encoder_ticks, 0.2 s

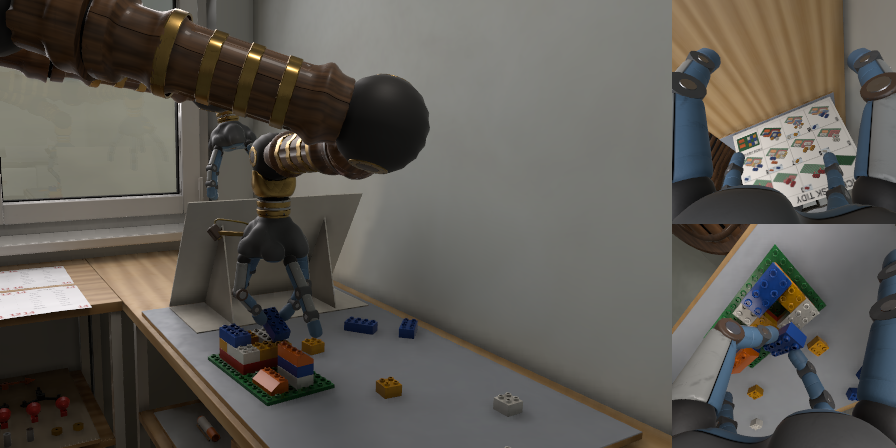R joints 36 75 -107 118 68 -83 83, 524 -55 105, 0 0 -100, 100 6 0, 26, tips 0 -24 177, 138 0 164, 0 22 176, -139 0 163. L joints -6 81 85 78 -70 -104 132, 725 556 253, 10 -23 -97, 92 38 0, 195, tips 0 110 179, 110 0 179, 0 -110 179, -110 0 179. Torso joints 364. Base. Camera 33 -1056 469, 52 84 -18, 85 -52 2
2455,2904,834,3395,2827,1106,2992,26,0,-24,177,138,0,164,0,22,176,-139,0,163,1985,2967,3010,2939,1255,864,3550,195,0,110,179,110,0,179,0,-110,179,-110,0,179,364,0,0,2048

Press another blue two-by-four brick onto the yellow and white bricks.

2459,2904,833,3396,2828,1106,2989,10,0,0,162,133,0,168,0,-10,154,-130,0,170,1986,2967,3010,2939,1255,865,3550,195,0,110,179,110,0,179,0,-110,179,-110,0,179,364,0,0,2048
